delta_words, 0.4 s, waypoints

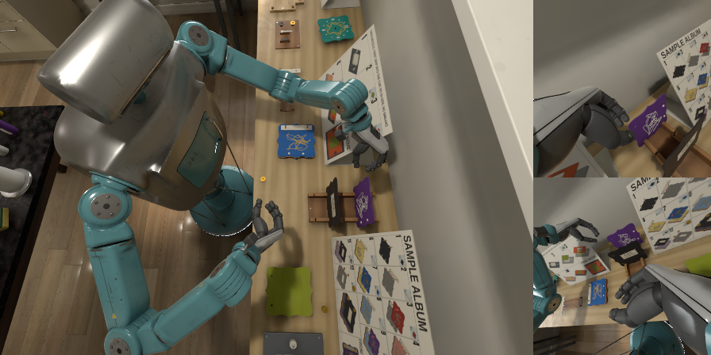R -44 619 130, -15 33 93, 76 64 -11, 20, tips 15 29 124, 21 64 125, 4 64 125. L 244 676 257, -11 93 -36, -97 -1 26, 18, tips 15 -30 124, 21 -63 125, 4 -63 125. Base. Camera 1718, -6 95 32, 100 6 0

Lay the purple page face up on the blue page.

R right 0 tipaway 0 close 1t500500500 L right 32 down 9 near 46 tipnear 2 ccw 15 tipleft 2 open 1t500500500i500499500m499500500 B500500500
